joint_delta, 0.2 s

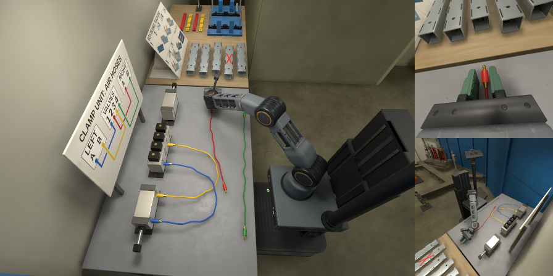R joints 39 45 76 100 -46 108, 486 -514 27, -3 -89 -46, -100 4 0, 24. Torso joints 356. Base. Camera 467 439 924, 4 -57 -82, -100 -4 -2

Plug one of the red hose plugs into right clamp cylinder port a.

R502507498494502507500 B500500500
